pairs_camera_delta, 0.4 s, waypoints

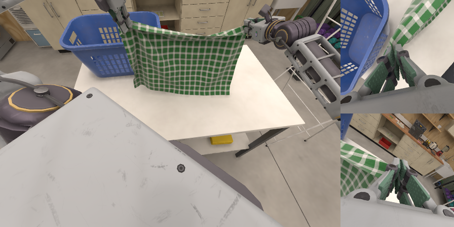R 344 -385 592, -14 -62 78, 93 -36 -12, 2. L -182 -358 544, 13 23 97, 82 53 -23, 3. Camera 693, 0 -53 -85

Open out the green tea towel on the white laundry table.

R: position x=-26 y=-82 z=+9 rotation rx=+9.8 ry=-0.1 rz=+0.0 grip=-1 | L: position x=-28 y=-65 z=+3 rotation rx=+3.0 ry=-1.0 rz=+0.0 grip=+3
